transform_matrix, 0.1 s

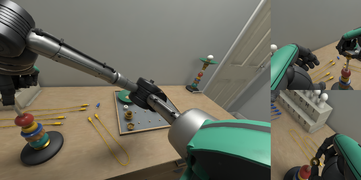R 525 45 260, 0 28 -96, 100 1 0, 8, tips 16 30 107, 18 62 108, 6 45 62, -10 43 56, -22 42 51. L 563 209 326, -22 -57 -79, -73 63 -26, 39, tips 15 -20 124, 21 -74 125, 4 -74 125, -12 -75 122, -28 -77 109. Base. Head -41 24. Camera 172 -60 475, 58 -60 -55, -64 -76 15
right matrix: -0.013 1.000 0.000 0.525 0.960 0.013 0.279 0.045 0.279 0.003 -0.960 0.260; gripper: 0.008; thumb: 0.016 0.030 0.107; index: 0.018 0.062 0.108; middle: 0.006 0.045 0.062; ring: -0.010 0.043 0.056; little: -0.022 0.042 0.051
left matrix: -0.648 -0.731 -0.215 0.563 -0.521 0.631 -0.575 0.209 0.556 -0.260 -0.789 0.326; gripper: 0.039; thumb: 0.015 -0.020 0.124; index: 0.021 -0.074 0.125; middle: 0.004 -0.074 0.125; ring: -0.012 -0.075 0.122; little: -0.028 -0.077 0.109
base: 0.000 0.000 0.000
head: -0.714 0.418

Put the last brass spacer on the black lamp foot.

right matrix: -0.016 1.000 -0.001 0.526 0.960 0.016 0.279 0.044 0.279 0.004 -0.960 0.255; gripper: 0.000; thumb: 0.017 0.034 0.104; index: 0.019 0.055 0.105
left matrix: -0.648 -0.731 -0.215 0.563 -0.521 0.631 -0.575 0.209 0.556 -0.260 -0.790 0.326; index: 0.021 -0.073 0.125; little: -0.027 -0.077 0.109
